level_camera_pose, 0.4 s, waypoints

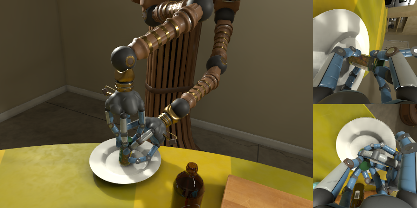R -79 495 706, 4 100 -8, 100 -4 4, 33, tips 0 -20 185, 119 0 174, 1 32 185, -33 2 182. L -76 557 697, -72 40 -57, 20 -66 -72, 51, tips 0 34 178, 34 5 177, -4 -37 177, -36 2 177. Camera 614, 3 45 89, 100 -7 0
R480624427504600492600496504033t500500500i500500500m500500500r500500500 L481639424428540443520434428051t500500500i500500500m500500500r500500500

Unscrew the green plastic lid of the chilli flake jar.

R481625426504600492600496504016t500531482m496488498r520495491 L481641425428541444520434427035t499489495i488487496m513510495r514504495
